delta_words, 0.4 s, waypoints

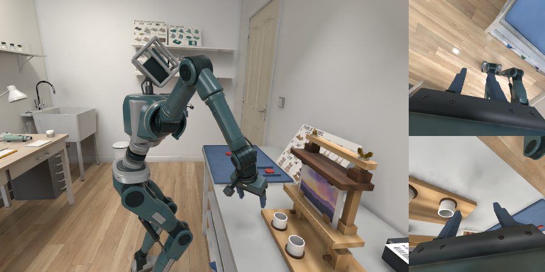R 183 409 632, 28 90 34, -77 0 64, 73. L -153 348 1477, -1 100 0, 44 0 -90, 46. Base. Camera 514, 1 28 96, 100 -3 0

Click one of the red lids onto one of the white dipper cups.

R left 6 away 55 tipnear 2 ccw 9 tipleft 2 L right 0 B500500501
